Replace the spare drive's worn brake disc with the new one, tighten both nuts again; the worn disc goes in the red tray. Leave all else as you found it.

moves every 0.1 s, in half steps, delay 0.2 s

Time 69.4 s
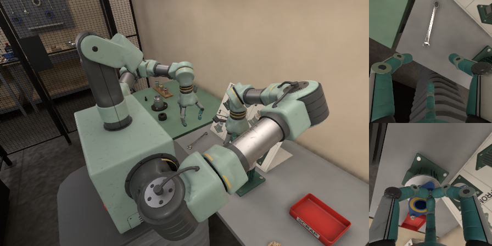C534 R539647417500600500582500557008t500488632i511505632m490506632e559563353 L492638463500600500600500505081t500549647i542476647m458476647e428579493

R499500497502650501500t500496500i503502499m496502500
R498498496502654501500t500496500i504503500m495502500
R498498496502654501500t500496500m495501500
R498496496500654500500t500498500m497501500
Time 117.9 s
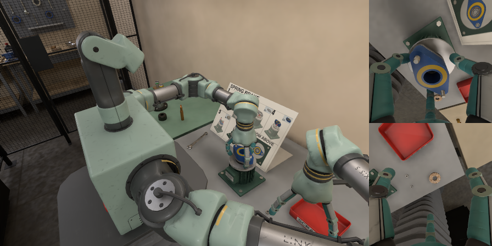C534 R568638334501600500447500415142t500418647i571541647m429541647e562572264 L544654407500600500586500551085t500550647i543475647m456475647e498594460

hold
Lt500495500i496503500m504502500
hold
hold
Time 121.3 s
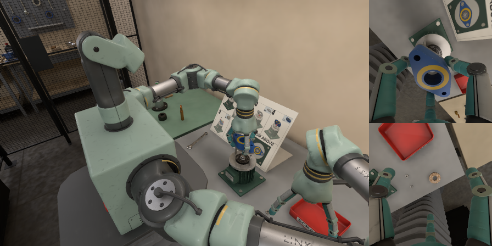C534 R568638334501600500447500415142t500418647i571541647m429541647e562572264 L543639407500600500586500551055t500539647i530482646m471483646e498584461

hold
L497494501i489515495
hold
L497496501
hold
Li490516494m507511496
hold
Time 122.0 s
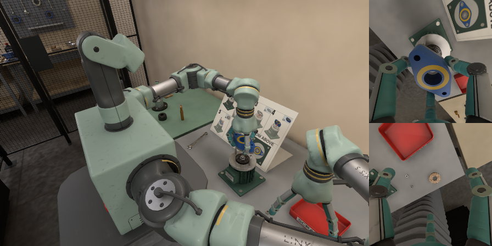C534 R568638334501600500447500415142t500418647i571541647m429541647e562572264 L543639407500600500586500551055t500539647i530482646m471484646e498584461

hold
L493480503
L489470507
L466466526501500498500
L440474546
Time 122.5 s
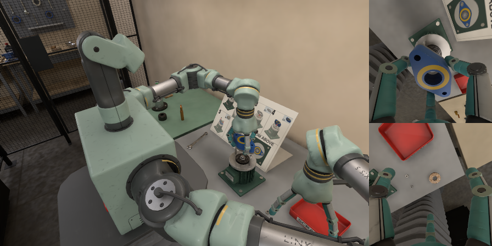C534 R568638334501600500447500415142t500418647i571541647m429541647e562572264 L543639407500600500586500551056t500539647i530483646m471484646e498584461

L419482566
R495496504t500501500i499500500m501500500 L409488574
R492496514500502500500 L406490576i491515495m506511496
R489498526500504500500t500505500i497498500m503498500 L406492576
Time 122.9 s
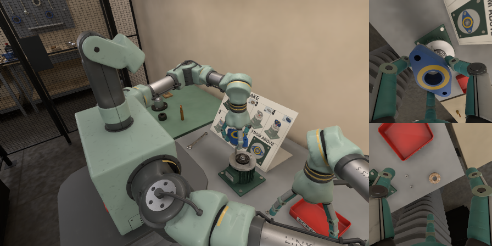C534 R568638334500600500447500415142t500418647i571541647m429541647e562572264 L534636414500600500586500551056t500539647i530483646m471484646e488581471

R483498548500510500500t500503501i497498501m503498501 L407492575
R476498572500514500500t500507502i491495503m509495503e534488581 L408492576
R468498597500518500500t500504500i497499499m503499499 L408492576
R460498614500520500500t500507499i495497499m505497499 L407492577
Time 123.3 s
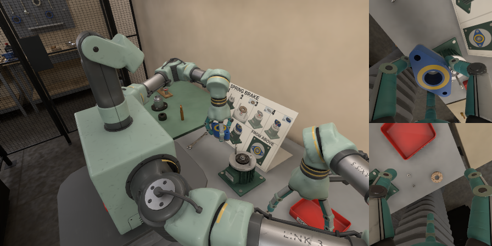C534 R567638337500600500445500416140t500422647i568539647m432539647e564572267 L521635426501600500586499551056t500539647i530483646m471485646e476581480

R457498623500522500500t500508499i495497498m505497498 L406492576
R456498625501524498500t500500499i500500499m499500500 L407492575
R457498623501524498500t500504501i493496501m507496501 L409492571
R458498622503524499500t500502499i496498499m504498499 L414492565
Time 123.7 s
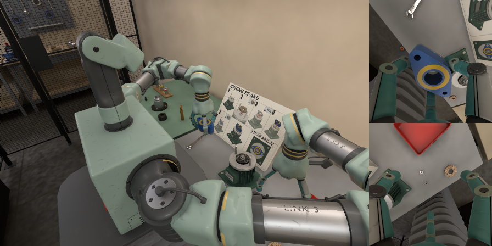C534 R561638355500600499436500423125t500430647i561535647m439535647e570570286 L506635438501600500586500551056t500539647i530483646m471485646e457581489

R459498620502522501500t500510500i491495500m508496499 L432492552
R461498621502522501500t500509499i492495499m507496499 L450492538
R461498621502522501500t500509500i490494500m509495500 L473492519
R462498619503524499500t500506500i490494500m510494500
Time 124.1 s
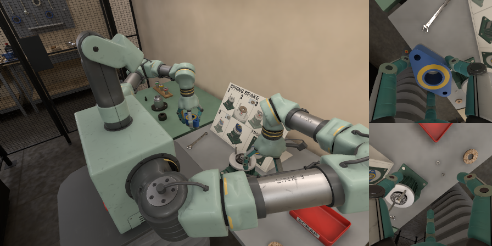C534 R554638379501600499425500434110t500436647i554531647m445532647e573571314 L491635451501600500586500551055t500539647i530483646m471485646e433581493

R462500610503522499500t500505500i491495500m510494500
R466498596501520498500t500506500i496498500m508495500
R473498572500514500500t500507500i496498500m504498500
R480496549500510500500t500508500m503498500
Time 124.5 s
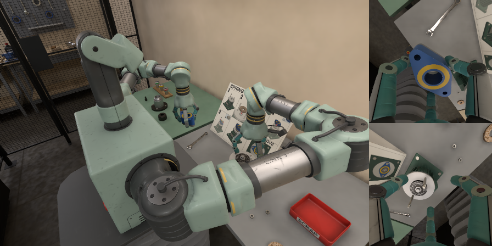C534 R548638399500600500417500444088t500444647i543525647m456526647e569573335 L488635453500600500586500551055t500539647i530483646m471485646e431581493

R490498524t500499500i495497499m505497499
Rt500505499i488493498m511493498
Rt500502500i498499500m502499500
Rt500510499i493496499m506496499
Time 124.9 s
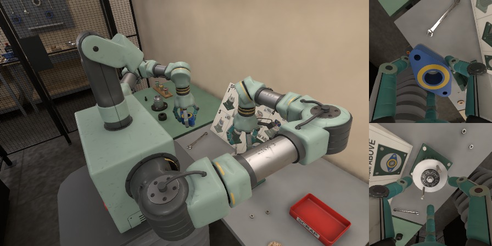C534 R545638408500600499414500449079t500451647i541523647m460523647e567573341 L488635453500600500586500551055t500539647i530483646m471485646e431581493

Rt500501500i506503501m494504501 L499492497
hold
hold
Ri503502500
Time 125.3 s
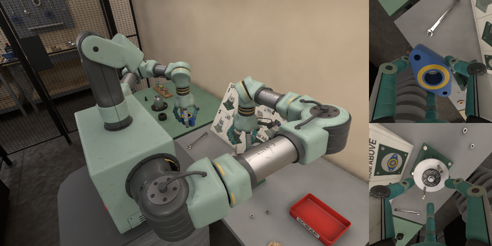C534 R545638408500600499414500449066t500457646i534520646m466520646e567573341 L488635453500600500586500551055t500539647i530483646m471485646e431580493

R500496493 L500490493
hold
R500496493
hold
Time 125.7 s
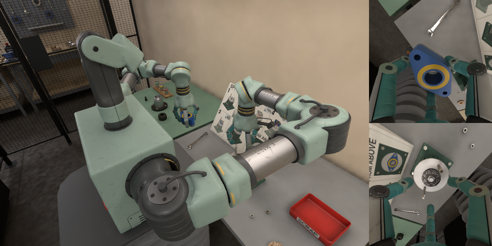C534 R545638408500600499414500449076t500454646i540523647m460523647e567573341 L488635453500600500586500551055t500539647i530483646m471485646e431580493

hold
R498510496 Lt500480494i490515495m505510497
R496526495503500499500
R496548495
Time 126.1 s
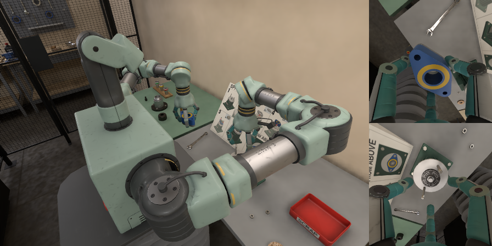C534 R545638408500600499414500449077t500454646i540523646m460523647e567573341 L488635453500600500586500551055t500539647i530483646m471485646e431580493

R496562495
R498564496
R498560496
R498546496
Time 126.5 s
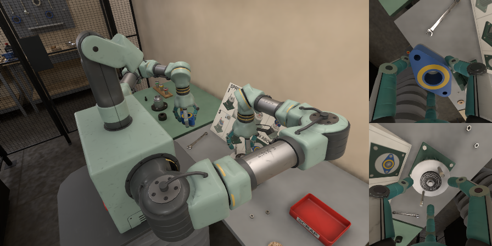C534 R544648407500600500414501449077t500454646i540523646m460523647e568580341 L488635453500600500586500551055t500539647i530483646m470485646e431580493

R498532496
R498518496
hold
R499500497
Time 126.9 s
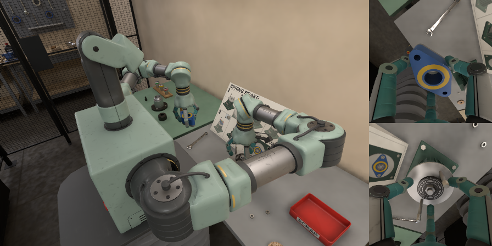C534 R544654407500600500414501449077t500454646i540523646m460523647e568584341 L488635453500600500586500551055t500539647i530483646m470485646e431580493

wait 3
R498498496
R498502496
R498506496
R500508496
R500506496
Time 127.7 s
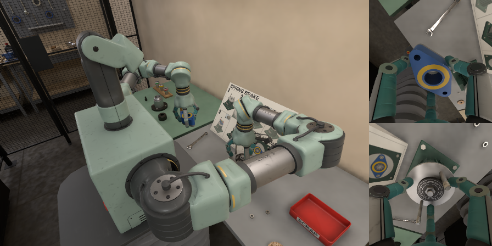C534 R544655407501600500414501449077t500454646i540523646m460523647e568585342 L488635453500600500586500551055t500539647i530483646m470485646e431580493

R500496496
hold
hold
R498498496
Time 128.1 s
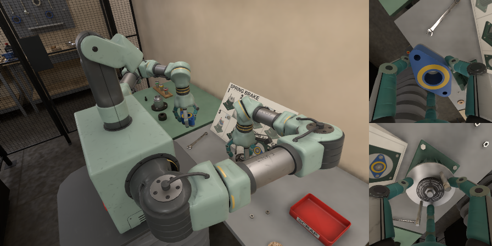C534 R544656407500600500414501449077t500454646i540523646m460523647e568585342 L488635453500600500586500551055t500539647i530483646m470485646e431580493

hold
Rm500499500
Rt500505500i496497500m504497500
R499498497
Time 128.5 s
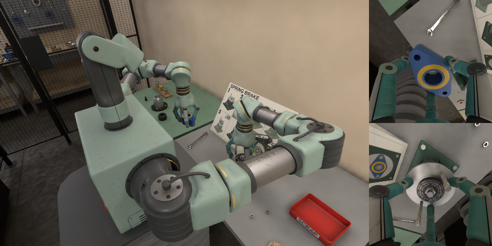C534 R544656407500600500414501449077t500454646i540523646m460524647e568585342 L488635453500600500586500551055t500539647i530483646m470485646e431580493

Ri496497500m504498500
Rt500504500i496498500m504498500
Rt500504500i496498500m504498500
Rt500504500i496498500m504498500
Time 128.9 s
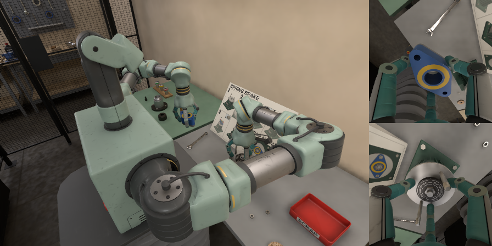C534 R544656407500600501414501449069t500458646i537521646m463521647e568585342 L488635453500600500586500551055t500539647i530483646m470485646e431580493

Rt500504500i496498500m504497500
Rt500504500i496498500m504497500
Rt500504500i496498500m504497500
Rt500499500i496498500m505498500
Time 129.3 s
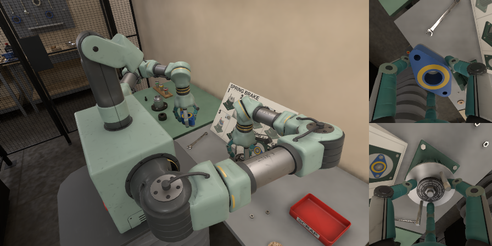C534 R544656408500600501414501449061t500463646i533519646m466520647e568585342 L488635453500600500586500551055t500539647i530483646m470485646e431580493

Ri501500500m505498500
Ri501500500m501500500
R499500497t500505499i495497498m505497498
Rt500510498i488494497m510494497
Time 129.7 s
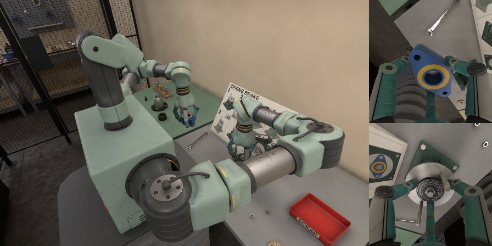C534 R544656407500600500414501449057t500462646i532518647m470517647e568585342 L488635453500600500586500551055t500539647i530483646m470485646e431580493

Rt500513497i484491495m514492495
hold
hold
hold
R499500495
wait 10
Ri487491496m514494496
hold
hold
R499490497
R499478497
R499460497
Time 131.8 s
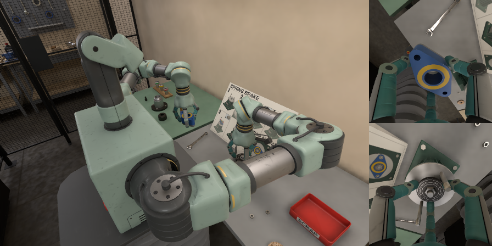C534 R544656407501600501414501449052t500465646i530518646m471516646e568585342 L488635453500600500586500551055t500539647i530483646m470485646e431580493

R499442495
R499424495
R501414494
R516418477
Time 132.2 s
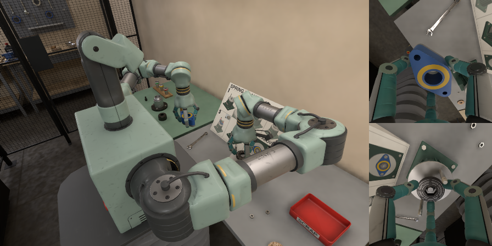C534 R544650407501600500414501449052t500465646i531517646m472517646e568582341 L488635453500600500586500551055t500539647i530483646m470485646e431580493

R537432457
R561458429499500502500
R582478409
R593492395
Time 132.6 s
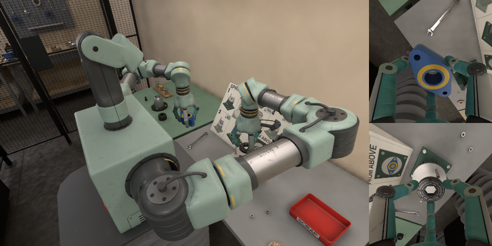C534 R549636402501600501414501449052t500465646i531517646m472517646e569572334 L488635453500600500586500551055t500539647i530483646m470485646e431580493

R597500392
R594508393m512493496
R593518395
R590534400
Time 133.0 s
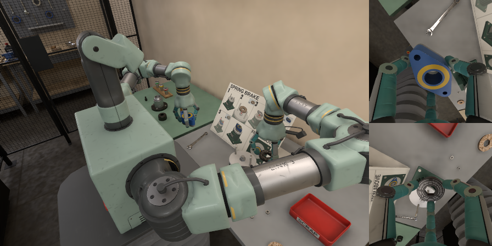C534 R563636387500600500414500449052t500465646i531517646m472517646e572571320 L489635453500600500586500551055t500539647i530483646m470485646e431580493

R589550402
R583568407 Lm505509498
R579578410
R576584412
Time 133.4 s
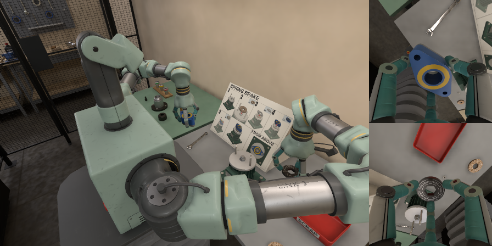C534 R580644369500600500414500449052t500465646i531517646m472517646e573575299 L488635453500600500586500551056t500539647i530483646m470485646e431580493

R573584416
R565586427
R550586439
R530574462
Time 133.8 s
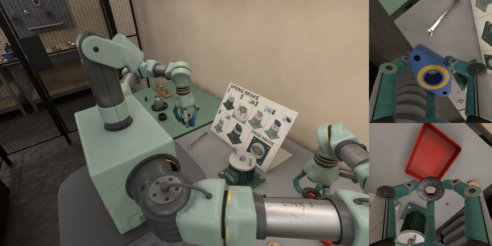C534 R593658356499600500414500449052t500465646i531517646m472517646e572583290 L489635453500600500586500551056t500539647i530483646m470485646e431580493

R514556480500500500500
R503530495
hold
hold
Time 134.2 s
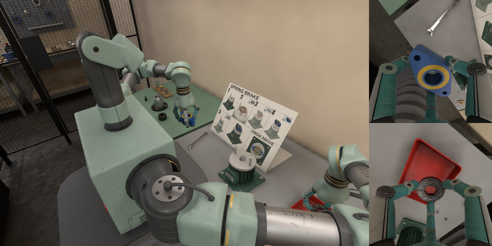C534 R597670351499600500414499449052t500465646i531517646m472517646e572589288 L489635453500600500586500551056t500539647i530483646m470485646e431580493

hold
R497496498
Ri486491495m511492496
R497500498
R498508499
R497522501499502497500
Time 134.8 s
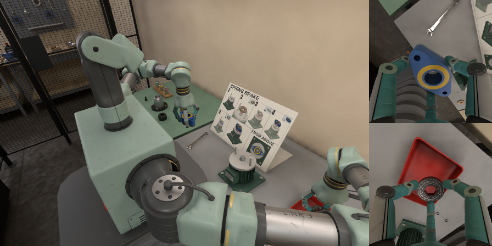C534 R597670351499600500414499449052t500465646i531517646m472517646e572590288 L488635453500600500586500551056t500539647i530483646m470485646e431580493

R497534501
R496542500
R498544499
R498540496
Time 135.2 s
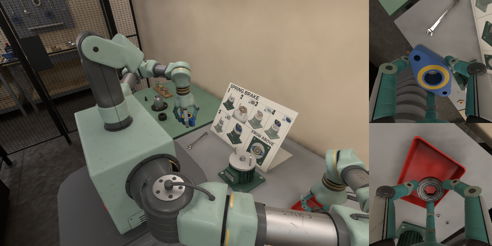C534 R597673351500600500414500450052t500465646i530517646m472516646e572591289 L488635453500600500586500551056t500539647i530483646m470485646e431580493

R498532496
R498522496
hold
hold
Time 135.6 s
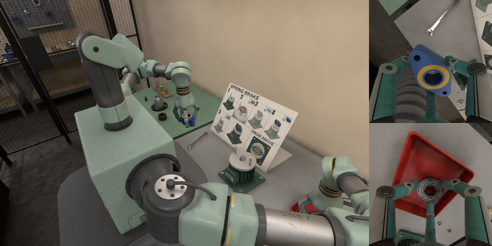C534 R597680351500600500413500450052t500465646i530517646m472516646e572596290 L489635453500600500586500551056t500539647i530483646m470485646e431580493

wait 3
R498496499
hold
hold
R498498499m512494496
R498502499
R498506499
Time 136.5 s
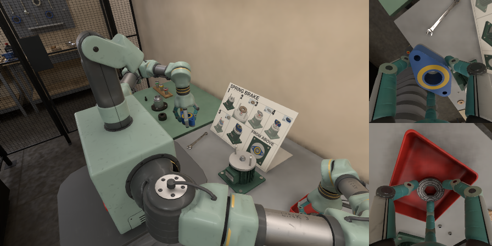C534 R597682351500600500414500450052t500465646i530517646m472516646e572597290 L488635453500600500586500551056t500539647i530483646m470485646e431580493

R498508499
R497508498
R497506498
R498506496
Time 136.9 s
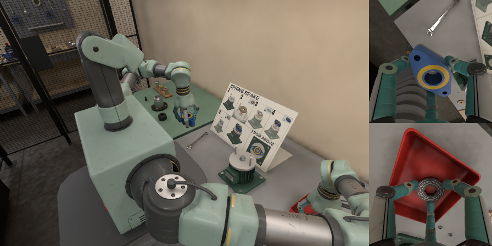C534 R597683352501600500414500450052t500465646i530518646m472517646e572597291 L488635453500600500586500551056t500539647i530483646m470485646e431580493

R499496497
hold
hold
hold
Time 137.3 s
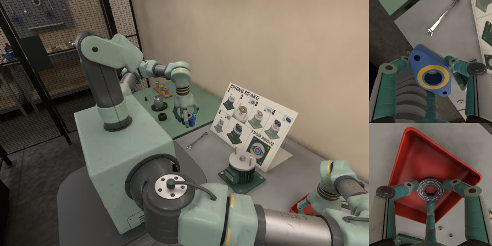C534 R597683352501600500414500450052t500465646i530518646m472517646e572597291 L488635453500600500586500551056t500539647i530483646m470485646e431580493

R497498498
hold
hold
R498498496
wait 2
Rt500507498i492494498m507496498
Rt500501500i499499500m501499500
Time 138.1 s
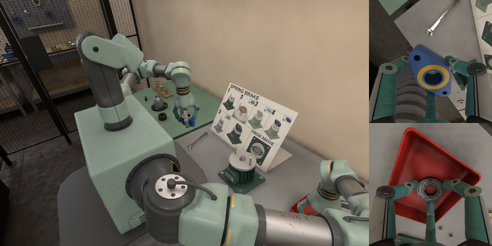C534 R597683352501600500414500450052t500465646i530518646m472517646e572597291 L488635453500600500586500551056t500539647i530483646m470485646e431580493

Rt500499500i501501500m499501500
Rt500498500i501501500m499501500
R498492499t500499500
R498480499t500499500i501500500m499501500
R498462499t500497500i503501500m497501500
